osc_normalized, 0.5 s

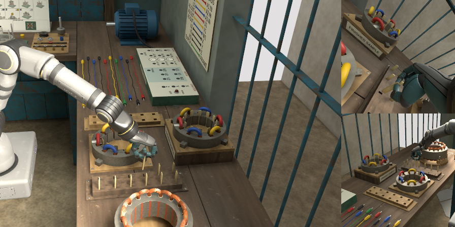R 542 -164 895, 1 -1 -100, 99 -15 1, 0, tips 15 32 90, 17 44 91, 6 37 56. Base. Camera 373 -1055 1637, 22 82 -53, 97 -21 7

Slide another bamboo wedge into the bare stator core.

[-0.069, 0.145, 0.239, -0.026, -0.018, -0.559, 1.00, 0.000, 0.006, -0.005, 0.000, 0.000, 0.000, 0.000, 0.004, -0.019, 0.000, 0.000, 0.000]
